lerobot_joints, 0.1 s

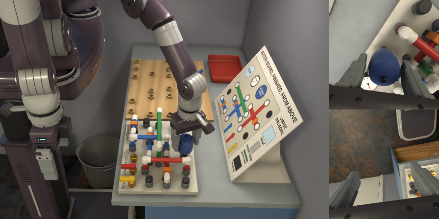R joints 80 15 16 148 -2 1 -78, 94 -382 247, 0 0 -100, 0 100 0, 94. L joints -45 67 23 49 -1 41 160, 421 -167 88, 0 1 -100, -91 -41 0, 63. Torso joints 925. Base. Camera 322 -905 828, 3 77 -63, 100 -1 4
{"right_j1.pos": 80.1, "right_j2.pos": 15.1, "right_j3.pos": 15.5, "right_j4.pos": 148.0, "right_j5.pos": -2.3, "right_j6.pos": 1.4, "right_j7.pos": -77.7, "right_grip.pos": 100, "left_j1.pos": -44.7, "left_j2.pos": 66.9, "left_j3.pos": 23.5, "left_j4.pos": 49.1, "left_j5.pos": -0.5, "left_j6.pos": 41.2, "left_j7.pos": 159.5, "left_grip.pos": 67, "t1.pos": 925.1, "forward.pos": 0.0, "left.pos": 0.0, "turn_left.pos": 0.0}

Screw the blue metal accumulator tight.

{"right_j1.pos": 80.1, "right_j2.pos": 15.1, "right_j3.pos": 15.5, "right_j4.pos": 148.0, "right_j5.pos": -2.3, "right_j6.pos": 1.4, "right_j7.pos": -77.7, "right_grip.pos": 100, "left_j1.pos": -44.7, "left_j2.pos": 67.0, "left_j3.pos": 23.4, "left_j4.pos": 49.0, "left_j5.pos": -0.5, "left_j6.pos": 41.3, "left_j7.pos": 163.0, "left_grip.pos": 67, "t1.pos": 925.1, "forward.pos": 0.0, "left.pos": 0.0, "turn_left.pos": 0.0}
